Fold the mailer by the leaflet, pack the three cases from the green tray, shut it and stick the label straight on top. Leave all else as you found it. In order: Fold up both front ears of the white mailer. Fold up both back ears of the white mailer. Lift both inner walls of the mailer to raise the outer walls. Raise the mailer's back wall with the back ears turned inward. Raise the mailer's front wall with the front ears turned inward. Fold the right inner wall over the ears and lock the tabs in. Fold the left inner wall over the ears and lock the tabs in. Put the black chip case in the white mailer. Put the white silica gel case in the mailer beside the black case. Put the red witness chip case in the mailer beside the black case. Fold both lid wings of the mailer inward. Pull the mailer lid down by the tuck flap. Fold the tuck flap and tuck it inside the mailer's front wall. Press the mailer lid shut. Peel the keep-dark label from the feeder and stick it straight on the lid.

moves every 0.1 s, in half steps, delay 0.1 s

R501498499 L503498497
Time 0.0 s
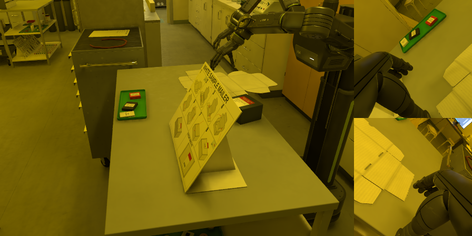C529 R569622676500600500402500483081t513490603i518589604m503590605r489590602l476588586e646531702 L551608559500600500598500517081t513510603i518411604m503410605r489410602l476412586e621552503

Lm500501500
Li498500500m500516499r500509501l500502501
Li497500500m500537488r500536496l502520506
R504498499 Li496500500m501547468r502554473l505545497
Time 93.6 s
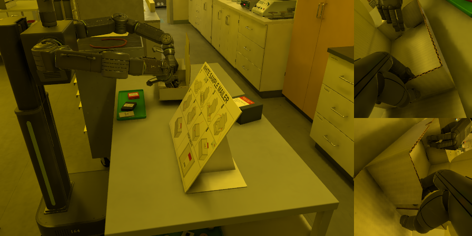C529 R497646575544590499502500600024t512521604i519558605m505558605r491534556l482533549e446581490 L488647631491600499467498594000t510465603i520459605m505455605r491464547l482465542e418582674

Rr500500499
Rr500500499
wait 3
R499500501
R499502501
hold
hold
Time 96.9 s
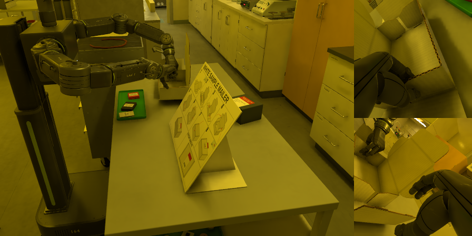C529 R492623546532587536542453577054t513506604i520572605m505573605r491534556l482533550e421581459 L488647631492600499467499594000t510465603i520459605m505455605r491464547l482465542e418582674

R500620486514500492500
R496614507517498489500
R492582538522498485500
R490546568526498481500i501500500
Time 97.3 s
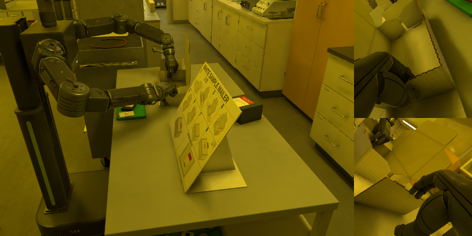C529 R492641544537582545539443572056t513506604i519576605m505573605r491534556l482533550e417598458 L488647631492600499467499594000t510465603i520459605m505455605r491464547l482465542e418582674

R489526590529498481500
R492512593527498482500i501488501
R492494568520498486500i501488501
R496480540 L497510503
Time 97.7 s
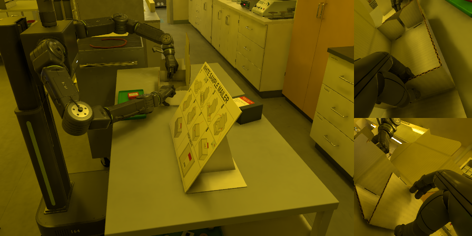C529 R491645559544569558532428561055t512505604i520574605m505573605r491534556l482533550e414620466 L488647631492600499467499594000t510465603i520459605m505455605r491464547l482465542e418582674

R498472524
R495470521
R495470524500492500500t504505501i499500500
R495468530497484503500i499501500
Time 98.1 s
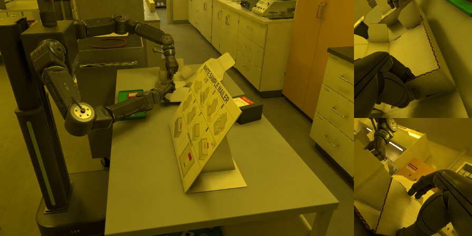C529 R491641562546566559530426560056t509502604i521569605m505573605r491534556l482533550e414622468 L488648631490600499467498594000t509465603i519460605m505454606r491464547l482464542e419583674

R495468535493476504500t506506501i499502500e546458508
R495472541489472505500t507506501i500503500e555450514
R494476544484468507500t508506501i500503500e560442520
R496480548479468509500t508506501e563442529 Lt518460469i496515491
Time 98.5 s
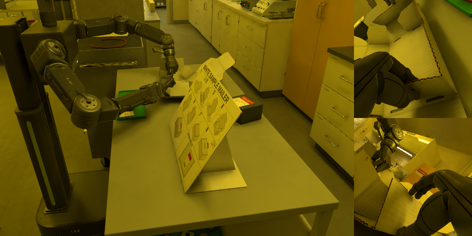C529 R490636567536570561524430567055t509504604i519571605m505573605r491534556l482533550e421615468 L488648631490600499467498595000t508466603i519461604m505454606r491464547l482464542e419583674

R494486549474468511500t509506501e565438537 Li496513492
R494492552469470510500e567440547
R493500551463472510500t509506500e564434550 L499504499i497510494m498526480
R493508545462476509500
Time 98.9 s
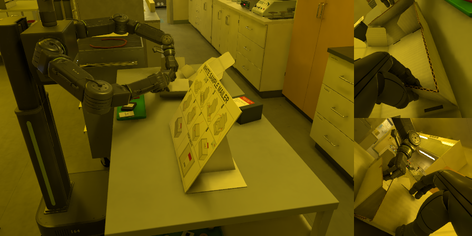C529 R489634574521581554514443581055t511505605i519572605m505573605r491534556l482533550e432604473 L487648631490600499467498595000t505465603i518464602m506453606r491464547l482464542e419583674

R495510532472484505500 Li498507496m498527479
Rt509508500i501501500
Rt509509501
R494512511499498501500t510510501
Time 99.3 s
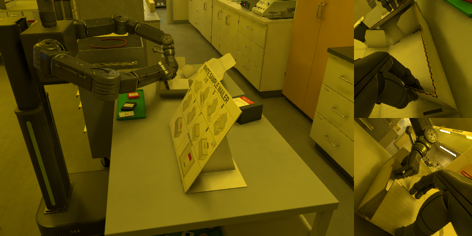C529 R489634578515590542508457590057t511503604i519572605m505573605r491534556l482533550e439595480 L487648631490599498468498595000t505465603i518464602m506453606r491464547l482464542e419583674

Ri501501500
Rt510511501 Li499506497m498528479
hold
R494510508t506506501i501497500m500497500l501500500
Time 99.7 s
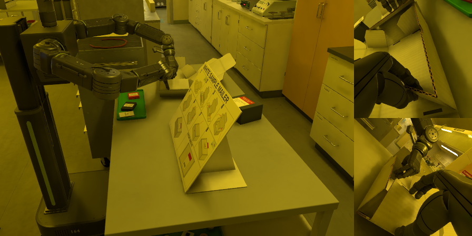C529 R489634578515590541508458590057t511503604i520573605m505573605r491534556l482533550e439594480 L487648631490599498468498595000t505465603i516464603m506453606r491464547l482464542e419583674

R496496501t503502500i500495500m500495500 Li501505498
R495480491t502501500i500495500
R495464483i500495500m500501500
R496448476t501511500i500496500m500496499 Li499508496
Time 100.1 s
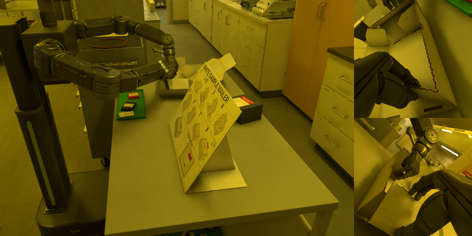C529 R489633577514590541508457590053t512503604i520569605m505569605r491534556l482533550e439594479 L488648632490599498467499595000t506465603i518463604m506453606r491464547l482464542e419583674

R497438470t502529496i499488498m500487497r500500498l500500498 Li497511494m498527480
R499434470500500500500t503543488i498480496m499478494
R504440466490502498500t504537487i498480495m499480494r500500497l501500498e492454483
R508450462479504495500t499487503i501506502m500506503r500500501l500500501 Li496513493
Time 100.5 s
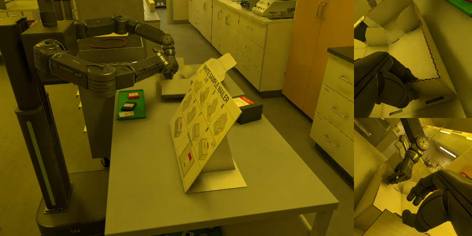C529 R489622572514590542508457590004t514536599i518553603m505553601r491534554l482533548e437590475 L488648631490599498467498594000t507465603i519461604m505453606r491464547l482464542e419583674

R513468458466506493500
R515484461462508492500
R512496472472506494500l500500501
R506498486
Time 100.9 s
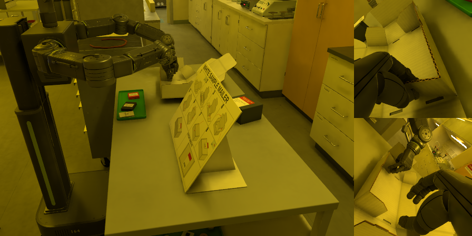C529 R491617564519595524510474596032t513517604i520562605m505562605r491534555l482533550e436580474 L488648631490599498467498594000t507465603i519461604m506453606r491464547l482464542e419583674

Ri500501500
R499498499497500500500
R497500500
hold
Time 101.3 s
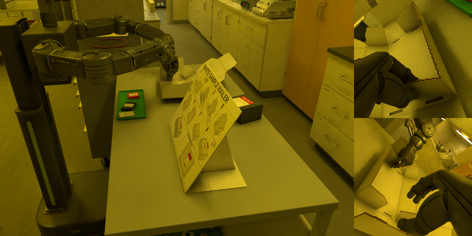C529 R492617563520596520510478597035t513515604i520563606m505563605r491534555l482533550e436578474 L488648631490599498467498594000t507465603i519461604m506453606r491464547l482464542e419583674

R499504499t500503500i500497500m500497500
R504530493500496500500t500505499m500498499
R509558486500492500500t501519496i499490498m500491497r500500499l501500499
R510572485500492500500t500503500i500497500m500497500r500500501l501500500
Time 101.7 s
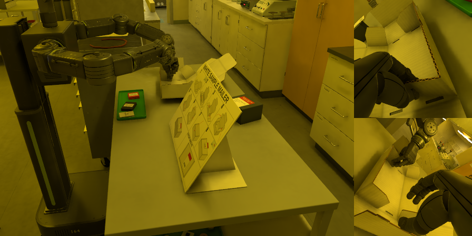C529 R493620563520596520509478597029t513519604i520561605m505560605r491534555l482533550e436579474 L488648631490599498467498594000t508465603i519461604m506453606r491464547l482464542e419583674

R506570489500494500500t501513497i499492498m500493498r500500499l500500499
R503564494t499493502i501502501m500502502r500500501l500500501
R500554497e504522507
R500536500t499492502
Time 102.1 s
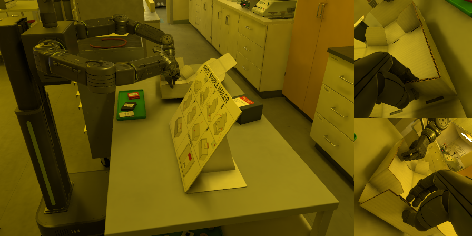C529 R494632561519596520506478597017t513526603i520555605m505556604r492534555l482533550e437586475 L488648631490599498467498594000t508465603i519461604m506453606r491464547l482464542e418583674

hold
hold
R497500500
hold
hold
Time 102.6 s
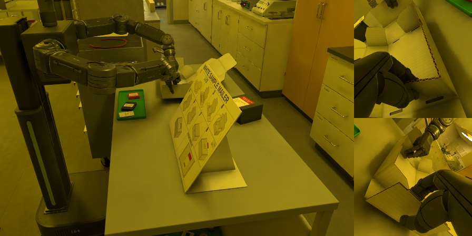C529 R494636561519596520506478597025t512521605i520558606m505558606r492534556l482533550e437588475 L488648631490599498467498594000t508465603i519461604m506453606r491464547l482464542e419583674

hold
R497498500
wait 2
Rt500506500i500494500m500494500
hold
Ri500494500m500494500
Rt500505500i500494500m500494500
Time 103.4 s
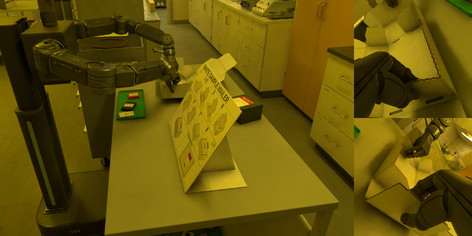C529 R494636561519596520506478597015t512525605i520553606m505553606r492534556l482533550e437588475 L488648631490599498467498594000t508465603i519461604m506453606r491464547l482464542e419583674

Rt500505500i500494500m500494500
Ri500494500m500494500
Rt500505500i500493500m500494500
Rt500505500m500495500
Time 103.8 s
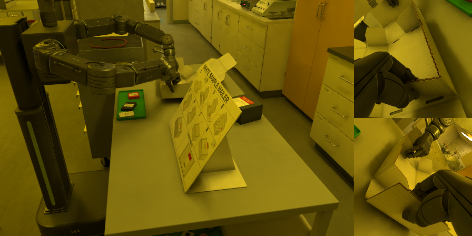C529 R494636561519596520506478597004t512530605i520546606m505546606r492534556l482533550e437588475 L488648631490599498467498594000t508465603i519461604m506453606r491464547l482464542e419583674

Rt500502499i499498499m500498499
Rt502517492i497492496m500492494r500500498l500500499
R499498501t505532482i495485492m499485489l501500498
Rt507540473i495481489m498480486r500500497
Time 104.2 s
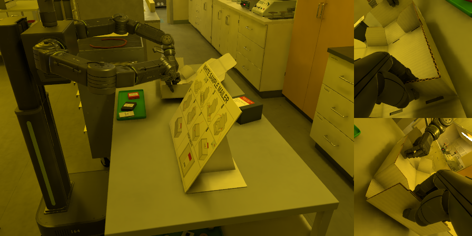C529 R494636561519596520506478597000t512532604i519542605m506544605r492534555l482533550e437588475 L488648631490599498467498594000t508465603i519461604m506453606r491464547l482464542e419583674

Rt507538474l501500498
Ri494481489r500500498l501500498 Li495514492
R499498496r500500498 L497504500503498494500
R496500490m498479486r500500498l500500498 L494502497505498487500
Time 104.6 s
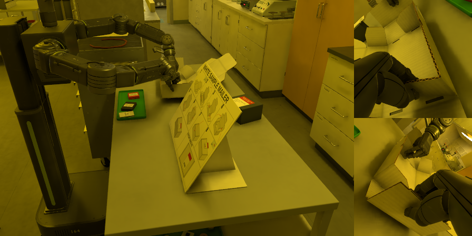C529 R494636561519596520506478597000t511534603i520542605m505545605r492533553l483533547e437588475 L488648631490600498467498594000t508465603i519461604m506453606r491464547l482464542e419583674

R495500483 L495500494506498483500
R495500480r500500498l500500498 L493500493506500480500
R494500479 L493500493506500478500
R495500480r500500498l500501498 L495502494506498478500
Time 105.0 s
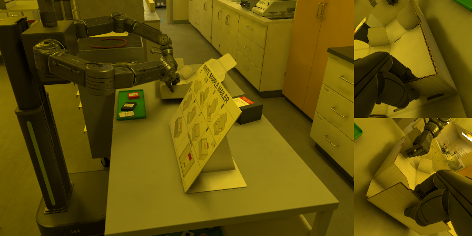C529 R493636558519596520506478597000t512534603i520542605m505544605r492533550l482533545e436588473 L488647630500600501466499594000t508465603i520461604m506454606r491464547l482464542e416581676

R495498480500502500500 L495504494506498478500
R495498480 L493504493506498478500
R496498484r500501499l500501499 L495504494506500480500
R496498490
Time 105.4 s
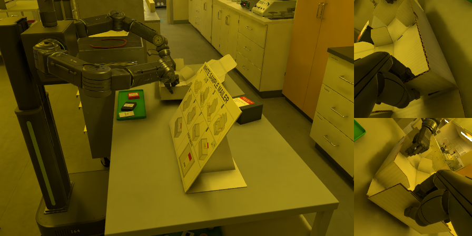C529 R493636555519596520507478597000t512534603i520542605m505544605r492533549l482534544e434588471 L487647629513599505465500594000t509465603i520460605m505454605r491464547l482464542e413579679

Li494517490m498525481
hold
Rt508537475r500501499l500501500
hold
R499498501504500499500
R497494506516498496500 L497508503
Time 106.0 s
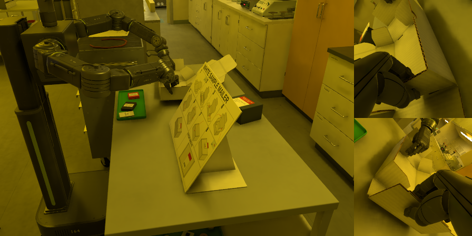C529 R493636554519596521507478597000t512534603i520542605m505544605r492535547l482535543e433588470 L487647629516599506465500594000t509465603i520460605m505454605r491464547l482464542e412578680

R495492510524496496500r499501499
R495490513530494497500
R495484518530494497500
R495476527533496497500
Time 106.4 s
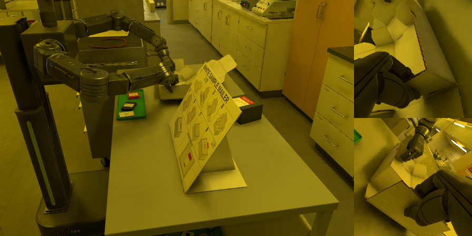C529 R492635555520593532504466594000t512534603i520542605m505544605r491536547l482535543e431592469 L487647629516599506466500594000t509465603i520460605m505454605r491464547l482464542e412579680

R495468535527496497500
R496464542e510506513
R496466548504498499500e522482520 L499506501i495515492
R496470554493502501500
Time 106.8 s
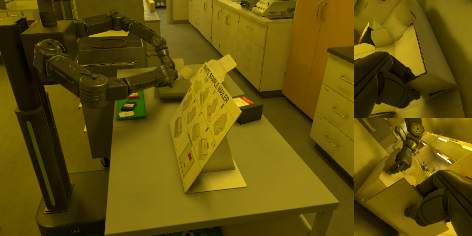C529 R492629560521586546501452588000t511534603i520542605m505544605r491536547l482535543e431596469 L487647629516599506466500594000t509465603i520460604m505454606r491464547l482464542e412579680

R494478552482504504500
R496482545472504502500
R498488535467506503500
R496490528465506503500
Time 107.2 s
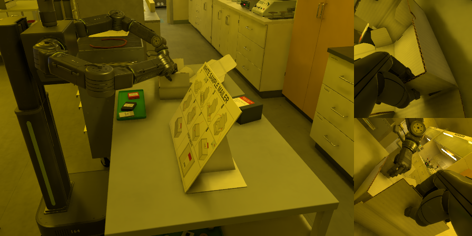C529 R491625569520590538503461592000t511534603i520542605m505544605r491536547l482535543e436588474 L487648629516599506466500594000t509465603i520460605m506454606r491464547l482464542e412579680

R496492525467506503500
R497494523472506502500t509536475m498478484
R498496510484504501500
R500500489501500499500
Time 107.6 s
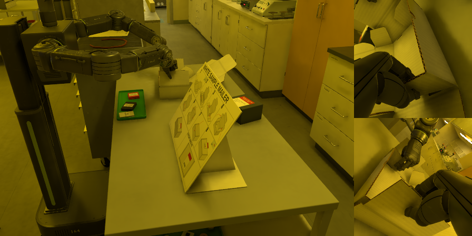C529 R491625573519596518507480598000t511534603i520542605m505545605r491536547l482535543e441578481 L487648629516599506466500594000t509465603i520460605m506454606r491464547l482464542e412579680

R499506470516498499500
R500508462523496498500
R500512456526496498500
R501518452524496496500
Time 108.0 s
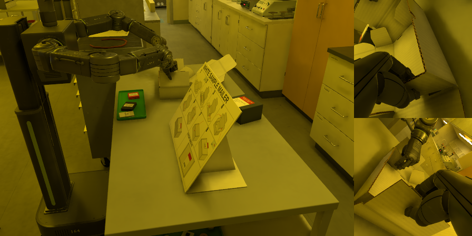C529 R491625570520595523507476597000t511535603i520542605m505545605r491536547l482535543e439581478 L487648629516599506466500594000t509465603i520460605m506454606r491464547l482464542e412579680

R501522449520496498500e469544464
R503524453e474532472
R501518466e485514484
R499512482
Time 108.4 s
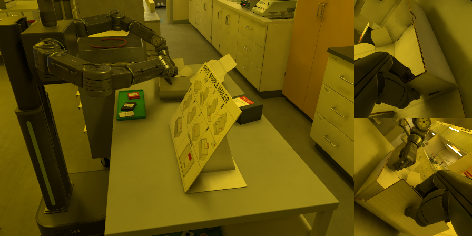C529 R492628562521592535504464593000t512535603i520542605m505545605r491536547l482535543e434588471 L487648629516599506466500594000t509465603i520460605m506454606r491464547l482464542e412579680

hold
hold
Li495516491
hold
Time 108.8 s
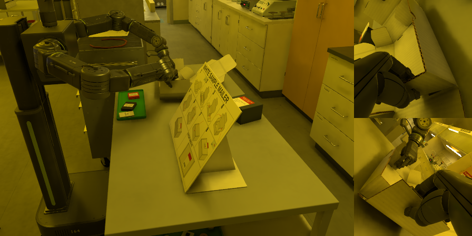C529 R492630559520591535504463593000t512535603i520542605m505545605r491536547l482535543e433589470 L487648629516599506466500594000t509465603i519460605m505454606r491464547l482464542e412579680

R499500499t504520491i497490495m499488493
Rt499500500i500499500m500499500
R499502496497502500500t500499500i500501500m500501500
R499504496t500499500i500502500m500501500
R499504496497500500500t500499499i500502499m500502499
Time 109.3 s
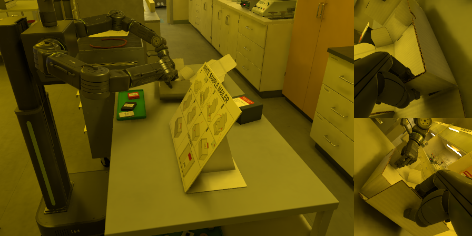C529 R492631559520592534504464593001t511532604i520544605m505546606r491536547l482535543e433589470 L487648629516599506466500594000t509465603i519460605m505454606r491464547l482464542e412579680

R499504496497500500500t500498499i500503499m500502499
R500504494497500500500t501492500i500509500m500509499r500499503l500498502
R500504494497500500500t501487501i500514501m500513500l500499502
R499484496493502501500r500499506l501498504
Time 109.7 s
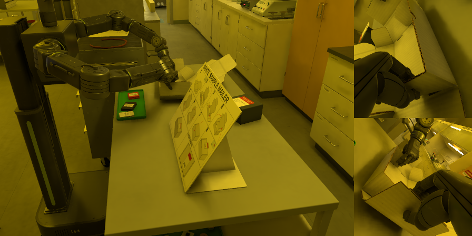C529 R492631558520592533504466594011t512527603i520550605m505552605r491535548l481534544e432589470 L487648629516599506466500594000t509465603i519460605m505454606r491464547l482464542e412579680

R497446500484504501500t501494501m500505500l501500503
R505422511476504501500l500500502
R518420525468504498500r500500502l500500501
R538442541463502493500l500500501
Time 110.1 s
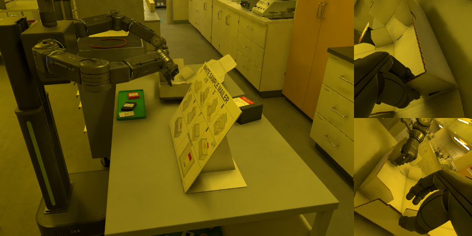C529 R493623558521595523506475597028t513519605i520559606m505560605r491534553l482534547e434583471 L487648629516599506466500594000t509465603i519460605m505454606r491464547l482464542e412579680

R558470558461500488500r500500502l500500501e560444595
R572494570458500485500l500500501e562452618
R577506576458500482500e557462630
R567524566464500482500r500499501l501500501e546482622
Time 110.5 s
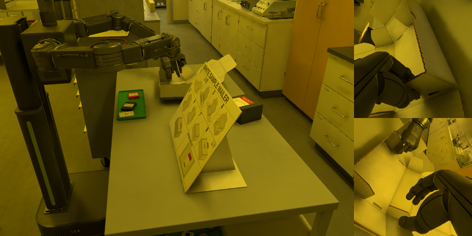C529 R504618567527596500505499600028t513519605i520559606m505559605r491534555l481534549e443573485 L487648629516599506466500594000t509465603i519460605m505454606r491464547l482464542e412579680

R547552547475498488500e530504590
R523562525485500492500e518520554
R508546509l500499501e508520523
R501520501499500496500e504514507
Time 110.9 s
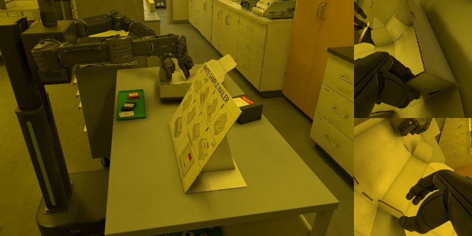C529 R512626575533593486506513599028t513519605i520559606m505559605r491533556l482534549e449572502 L487648629516599506466500594000t509465603i519460605m505454606r491464547l482464542e412579680

Re503508503
hold
hold
R499518499
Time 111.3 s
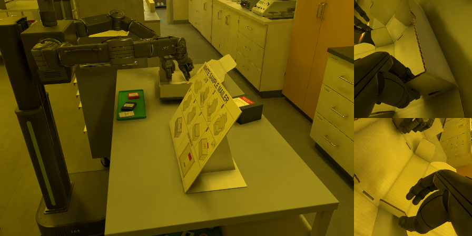C529 R512628575534593485506513599028t513519605i520559606m505559605r491533556l482533550e450573503 L487648629516599506466500594000t509465603i519460605m505454606r491464547l482464542e412578680

R499538499
R501552499
R500554500
R499538499
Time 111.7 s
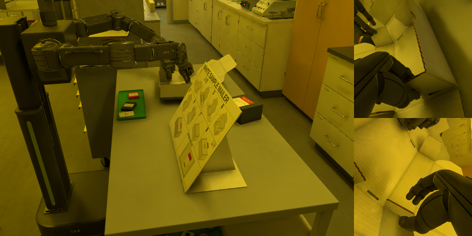C529 R512634575534593486506513599028t513519605i520559606m505559605r491533556l482533550e450576503 L487648629516599506466500594000t509465603i519460605m505454606r491464547l482464542e412578680

hold
R499504499
hold
hold
Rt500503500i500496500m500498500
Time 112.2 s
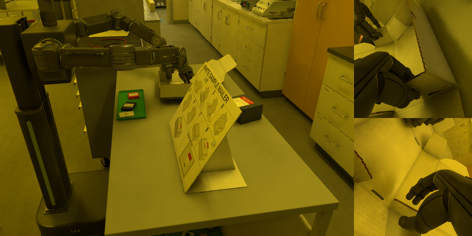C529 R512638575534593486506513599028t513519605i520559606m505559605r491533556l482533550e450579504 L487648629516599506466500594000t509465603i519460605m505454606r491464547l482464542e412578680

Rt500505500i500494500m500495500
Rt500505500i500494500
Rt500505500i500494500m500495500
Rt500504500i500494500m500495500
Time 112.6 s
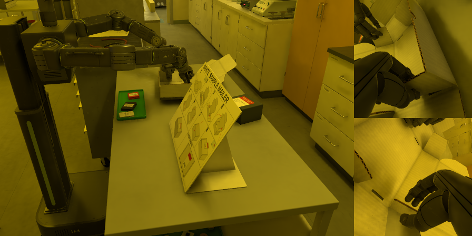C529 R512638575534593486506513599018t513523605i520554606m505555605r491533556l482533550e450579504 L487648629516599506466500594000t509465603i519460605m505454606r491464547l482464542e412578680

Rt500505500i500494500m500495500
Rt500505500i500493500m500495500
Rt499505500i500493500m500495500
Rt499505500m500495500
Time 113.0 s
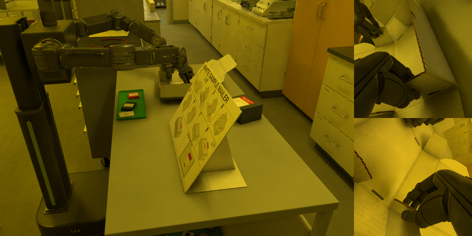C529 R512638575534593486506513599006t513529605i520546606m505549605r491533556l482533550e450579504 L487648629516599506466500594000t509465603i519460605m505454606r491464547l482464542e412578680

Rt500505500m500495500
Rt500501500m500495500
Rt502517493i497489496m500494496r500500498l501500499
Rt504532482i494482491m499487491l501500498
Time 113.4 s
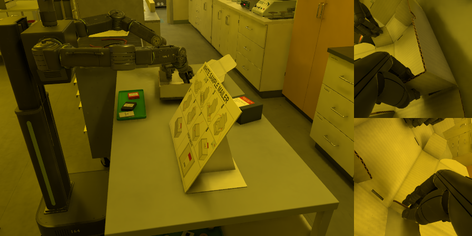C529 R512638575534593486506513599001t512530605i521543606m505545606r491533556l482533550e450579504 L487648629516599506466500594000t509465603i519460605m505454606r491464547l482464542e412578680

Rt507542471i492478487m498482486r500500497
Rt507540472m498483488l501500498
Ri492478487m499482488r500500497l501500498
hold
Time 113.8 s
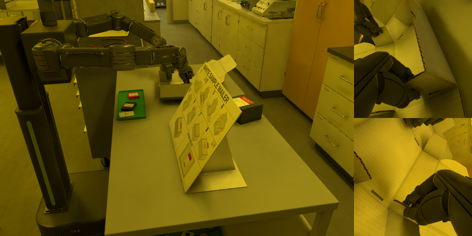C529 R512638575534593486506513599000t512533604i521542605m505544604r491533553l483533548e450579504 L487648629516599506466500594000t509465603i519460605m505454606r491464547l482464542e412578680

Rr500500498l500500498
Rr500500498l500500498
hold
R496500498r500500498l500501498e500496503
R483506497499500499500e497492494
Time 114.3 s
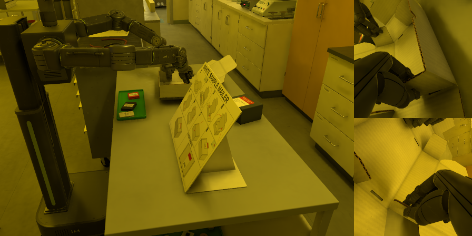C529 R512638575534593486505513599000t512533604i520542606m505544604r492533550l482533545e450579503 L487648629516599506466500594000t509465603i519460605m505454606r491464547l482464542e412578680

R468512495499500496500e496492484
R458518496500500494500r500501499l500501499e495490480
R456522494500500494500
R459526495499500496500
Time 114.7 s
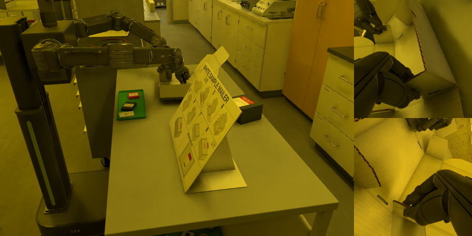C529 R507639575537592486506513599000t512533604i520542605m505544604r492534549l482534543e449577501 L487647629516599506466500594000t509465603i519460605m505454606r491464547l482464542e412579680

R463530493
R465534495499500499500m499484490r500501499l500501499
R468536495499500499500
R472538494499500499500
